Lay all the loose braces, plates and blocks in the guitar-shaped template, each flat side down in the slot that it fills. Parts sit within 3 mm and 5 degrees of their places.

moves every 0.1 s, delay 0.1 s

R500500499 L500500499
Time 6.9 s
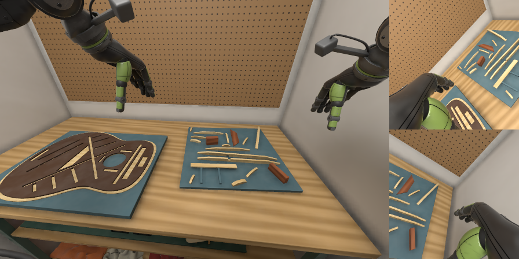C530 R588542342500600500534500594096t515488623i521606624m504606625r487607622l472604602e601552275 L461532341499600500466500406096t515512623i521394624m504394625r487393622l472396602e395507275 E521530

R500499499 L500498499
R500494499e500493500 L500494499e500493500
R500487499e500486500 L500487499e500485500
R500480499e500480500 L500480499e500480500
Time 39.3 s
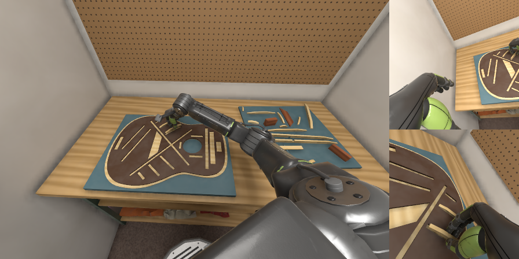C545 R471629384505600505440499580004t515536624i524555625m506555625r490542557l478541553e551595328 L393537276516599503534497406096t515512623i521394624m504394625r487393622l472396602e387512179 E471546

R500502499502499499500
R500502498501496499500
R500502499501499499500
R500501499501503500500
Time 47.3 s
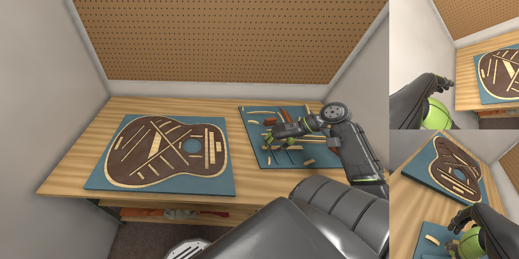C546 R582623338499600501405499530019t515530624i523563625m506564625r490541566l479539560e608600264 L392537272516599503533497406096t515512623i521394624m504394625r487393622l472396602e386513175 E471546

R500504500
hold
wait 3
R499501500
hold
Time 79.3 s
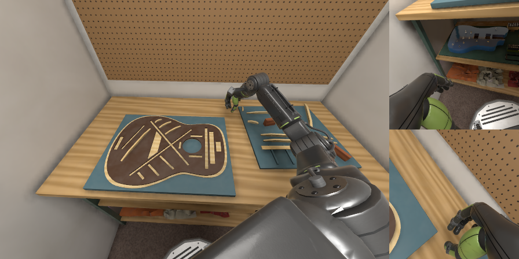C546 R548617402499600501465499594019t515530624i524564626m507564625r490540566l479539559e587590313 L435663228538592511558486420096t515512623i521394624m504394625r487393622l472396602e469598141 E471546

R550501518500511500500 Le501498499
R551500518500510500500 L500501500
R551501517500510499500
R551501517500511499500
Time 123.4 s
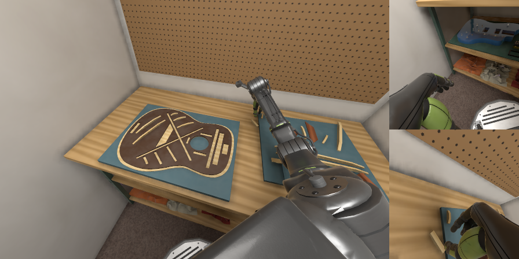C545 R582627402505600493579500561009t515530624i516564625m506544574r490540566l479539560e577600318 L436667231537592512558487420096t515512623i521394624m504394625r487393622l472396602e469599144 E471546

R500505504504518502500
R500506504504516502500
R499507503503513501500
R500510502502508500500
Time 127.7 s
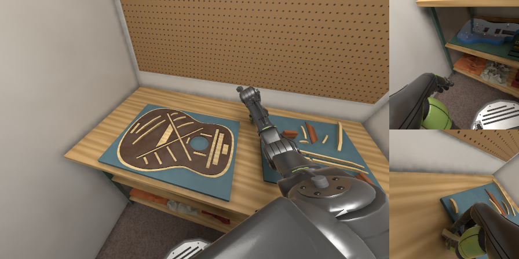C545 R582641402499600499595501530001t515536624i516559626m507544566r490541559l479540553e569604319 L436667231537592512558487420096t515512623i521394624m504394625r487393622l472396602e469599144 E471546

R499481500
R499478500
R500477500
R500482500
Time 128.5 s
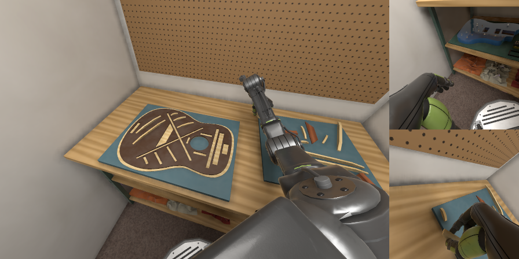C545 R582627402499600500595501530001t515536624i516559626m507544565r490541558l478541552e570599321 L436667232537592512558487420096t515512623i521394624m504394625r487393622l472396602e469599144 E471546

hold
R500492499
R500483499
R500480500
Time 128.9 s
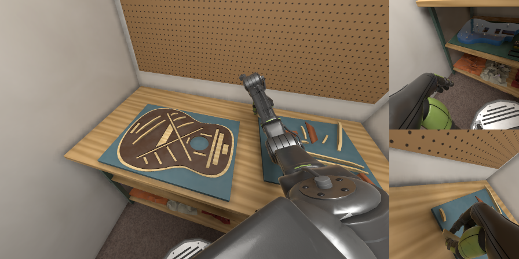C545 R582625402499600500595501530001t515536624i516559626m507544565r490541558l478541552e570599322 L436667231537592512558487420096t515512623i521394624m504394625r487393622l472396602e469599144 E471546

R499484500
R499491500
hold
hold
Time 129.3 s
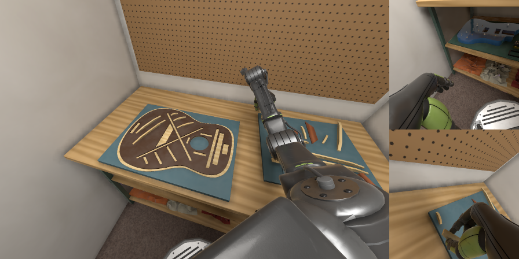C545 R582619402499600499595501530001t515536624i516559626m507544565r490541558l478541552e570597323 L436667232537592512558487420096t515512623i521394624m504394625r487393622l472396602e469599144 E471546

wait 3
B496496503
B488490507
B478483512
B470476517
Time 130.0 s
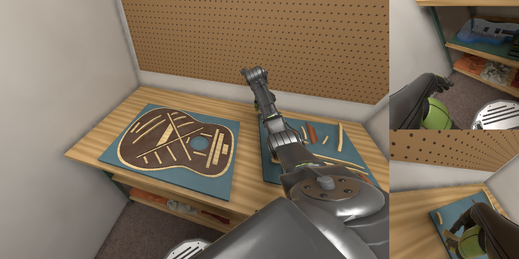C545 R582619402500600499595501530001t515536624i516559626m507544565r490541558l478541552e572597323 L437667231537592512558486420096t515512623i521394624m504394625r487393622l472396602e472599143 E471546

B463470522
B458465525
B454461527
B451459529
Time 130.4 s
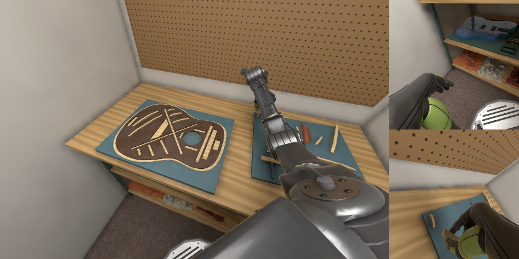C546 R585616401499600499595501532001t515536624i516559626m507544565r490541558l478541552e576593322 L442664228537592512559487421096t515512623i521394624m504394625r487393622l472396602e477596141 E471546

B450458530
B450458530
B452460528
B456463526
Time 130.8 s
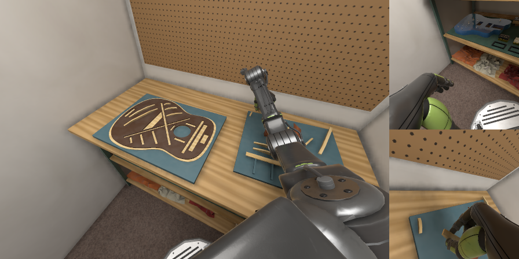C546 R586616405499600500595501532001t515536624i516559626m507544565r490541558l478541552e578593325 L443664231537592513560487421096t515512623i521394624m504394625r487393622l472396602e483596143 E471546

R499500500 B461467523
B466472520
B474478516
B482485511
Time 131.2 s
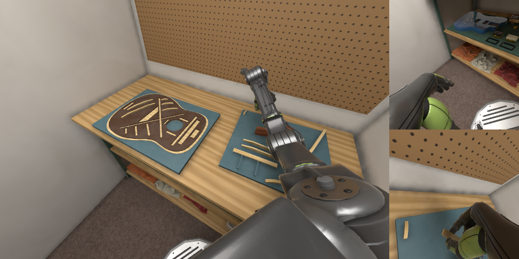C546 R585612405499600500595501532001t515536624i516559626m507544565r490541558l478541552e575590326 L441660232537592512560487421096t515512623i521394624m504394625r487393622l472396602e477592145 E471546

B491493505
hold
hold
hold
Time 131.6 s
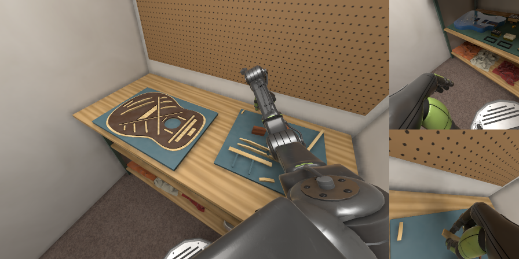C546 R582618402499600500595501531001t515536624i516559626m507544565r490541558l478541552e571596323 L437666230537592512559487420096t515512623i521394624m504394625r487393622l472396602e471598143 E471546

hold
hold
hold
hold
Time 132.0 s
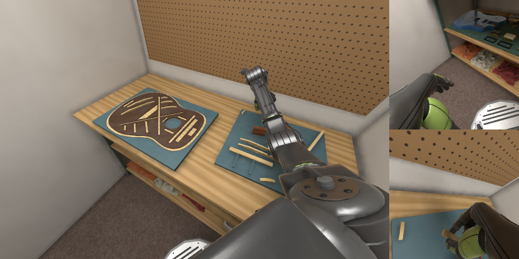C546 R583618402499600499595501531001t515536624i516559626m507544565r490541558l478541552e572596323 L438666230537592512559487420096t515512623i521394624m504394625r487393622l472396602e472598143 E471546

R499500500500497500500
R499500500500493500500
R497500501500490500500
R496501502500487500500
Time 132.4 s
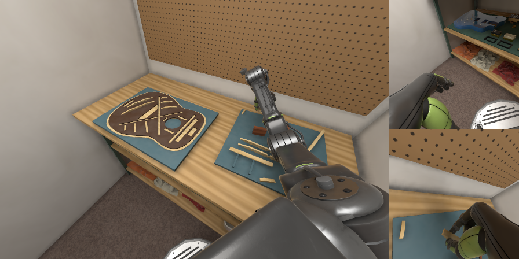C546 R583618402499600499593501536001t515536624i516559626m507544565r490541558l478541552e573596322 L438666230537592512559487420096t515512623i521394624m504394625r487393622l472396602e472598143 E471546

R495501503500484500500
R495500503500482500500
R497500501500482500500
R499500500500482500500
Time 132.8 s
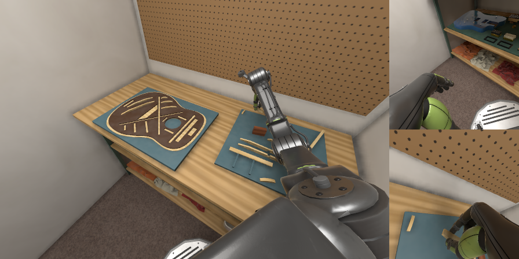C546 R581618403500600499583501556001t515536624i516559626m507544565r490541558l478541552e577597319 L438666230537592512559487420096t515512623i521394624m504394625r487393622l472396602e472598143 E471546

R499501500500482500500
R499500500501482500500
R499500500501482500500
R499501499500482500500
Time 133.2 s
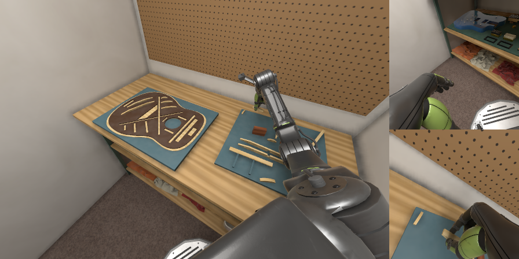C546 R581618403500600500565500576001t515536624i516559626m507544565r490541558l478541552e582599315 L438666230537592512559487420096t515512623i521394624m504394625r487393622l472396602e472598143 E471546

R499501500500482500500
R498502501500482500500
R496508503500482500500
R494517504500482500500
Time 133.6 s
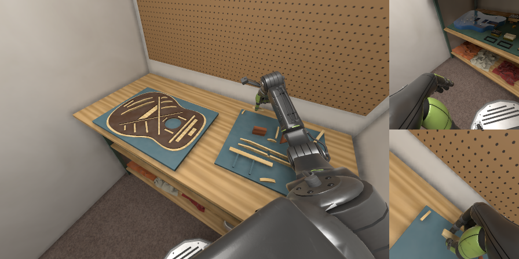C546 R581618404500600500542500591001t515536624i516559626m507544565r490541558l478541552e587598312 L438666230537592512559487420096t515512623i521394624m504394625r487393622l472396602e472598143 E471546

R496525503500486500500
R498529501500491500500
R499525500
R499518499
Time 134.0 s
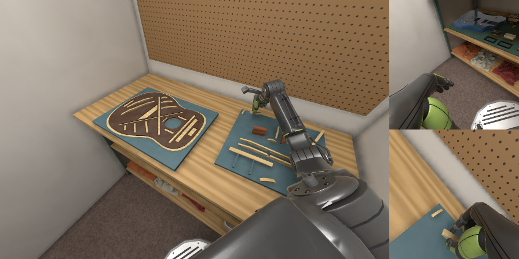C546 R579628405501600500522500598001t515536624i516559626m507544565r490541558l478541552e588601309 L438666230537592512559487420096t515512623i521394624m504394625r487393622l472396602e472598143 E471546

R499509500
hold
hold
R499501500500499500500
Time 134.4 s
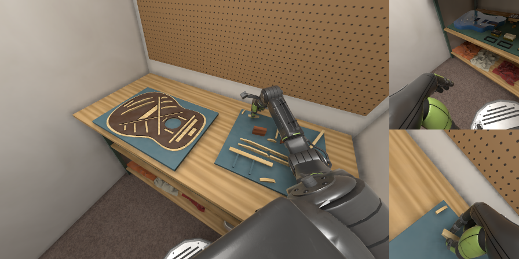C546 R579632405500600500521500598001t515536624i516559626m507544565r490541558l478541552e588602308 L438666230537592512559487420096t515512623i521394624m504394625r487393622l472396602e472598143 E471546

hold
R500500499
Rt502507499r500501499
R499501500
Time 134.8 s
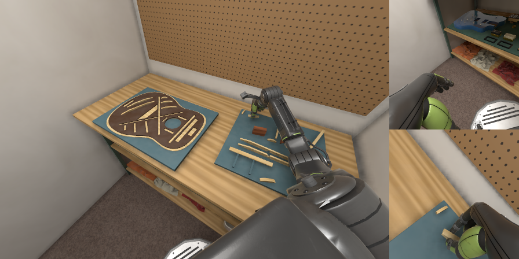C546 R579632405500600500520500598001t515536624i516559626m507544565r490541558l478541552e588602308 L438666230537592512559487420096t515512623i521394624m504394625r487393622l472396602e472598143 E471546

R500506499500501501500
R501511498500502501500
R500513498
R499511499500501500500
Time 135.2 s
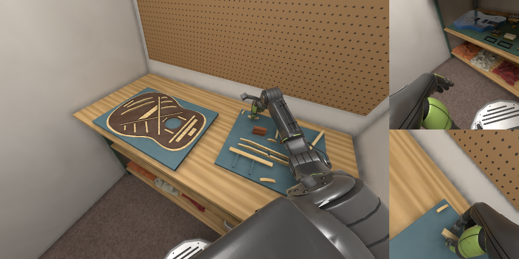C546 R579635404499600500522501598001t516536625i516559626m507544565r490542557l478541552e588603307 L438666230537592512559487420096t515512623i521394624m504394625r487393622l472396602e472598143 E471546

R500508500
R500506500
hold
R499502500
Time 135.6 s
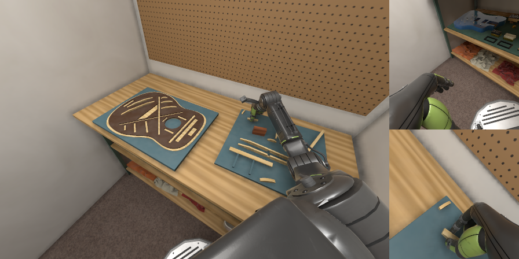C546 R579639404499600499523501597001t516536625i516559626m507544565r490542557l478541552e587604306 L438666230537592512559487420096t515512623i521394624m504394625r487393622l472396602e472598143 E471546

hold
Rt500507498
Rt500505498i501494498
Rt500502499i500498499
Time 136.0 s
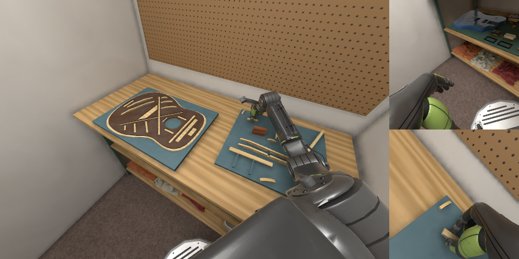C546 R579639404499600500523501597001t516536625i516559626m507544565r490542557l478541552e587605307 L438666230537592512559487420096t515512623i521394624m504394625r487393622l472396602e472598143 E471546

Rt500499500i500501500
Rt500497500i499503500
Rt500495500i499505500
Rt500493500i499507500m500499503r500499504l500498502
